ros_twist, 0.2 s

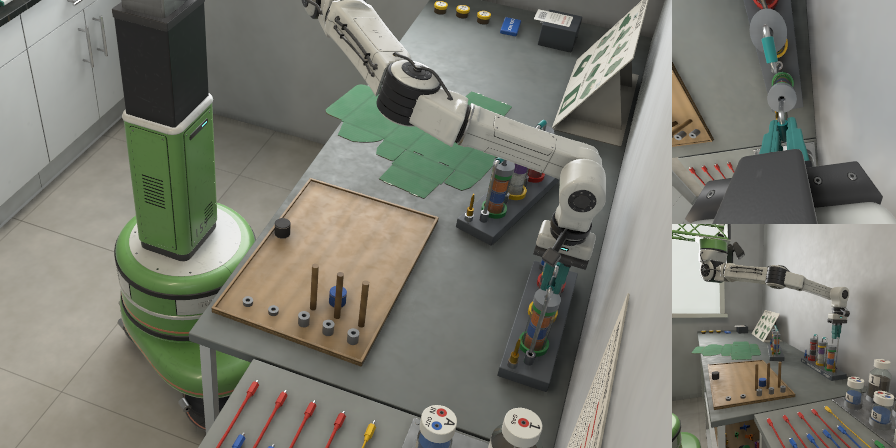R 925 -313 1029, -1 0 -100, 100 2 -1, 12. Base. Camera 935 -1534 2121, -26 71 -65, 92 39 6

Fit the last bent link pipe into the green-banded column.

twist: {linear: {x: 0.000, y: -0.002, z: -0.027}, angular: {x: 0.02, y: -0.04, z: 0.00}}
gripper: {position: 0.000}
cmd_vel: {linear: {x: 0.000, y: 0.000}, angular: {z: 0.00}}
